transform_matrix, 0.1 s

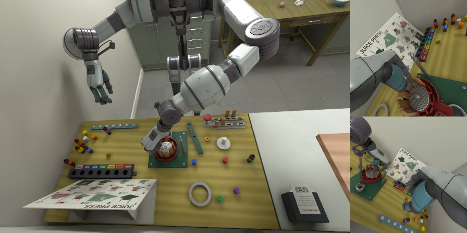R 538 -351 360, 3 0 -100, 100 0 3, 41, tips 21 27 153, 34 89 154, 9 88 155. L 736 -142 157, 1 0 -100, -68 73 -1, 0, tips 21 -47 153, 25 -69 154, 9 -55 79. Base. Camera 1045 54 899, -55 -12 -82, -2 99 -13
right matrix: 0.000 1.000 0.026 0.538 1.000 0.000 0.001 -0.351 0.001 0.026 -1.000 0.360; gripper: 0.041; thumb: 0.021 0.027 0.153; index: 0.034 0.089 0.154; middle: 0.009 0.088 0.155
left matrix: -0.734 -0.680 0.007 0.736 -0.680 0.734 -0.005 -0.142 -0.002 -0.008 -1.000 0.157; gripper: 0.000; thumb: 0.021 -0.047 0.153; index: 0.025 -0.069 0.154; middle: 0.009 -0.055 0.079
base: 0.000 0.000 0.000

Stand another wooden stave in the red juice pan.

right matrix: 0.000 1.000 0.025 0.539 1.000 0.000 0.001 -0.351 0.001 0.025 -1.000 0.360; thumb: 0.021 0.028 0.153; index: 0.033 0.089 0.155; middle: 0.009 0.089 0.155
left matrix: -0.733 -0.680 0.007 0.737 -0.680 0.733 -0.004 -0.142 -0.002 -0.008 -1.000 0.161; thumb: 0.022 -0.059 0.149; index: 0.026 -0.057 0.150
